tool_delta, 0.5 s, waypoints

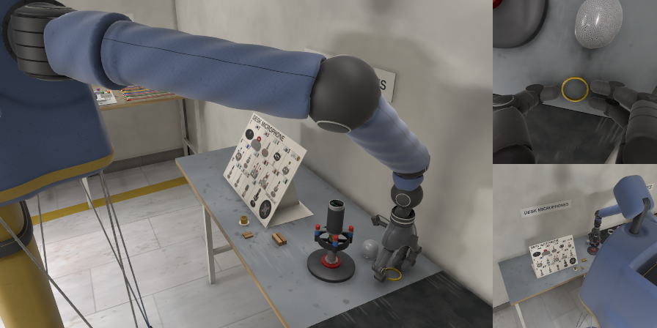R 398 785 847, 1 100 1, 81 -1 59, 47, tips 0 -36 158, 15 34 160, -15 34 160. Base. Camera 797, -1 45 89, 100 3 0

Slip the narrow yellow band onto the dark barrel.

R500500513500500500501t500500501i500501500m500500500 B500500500
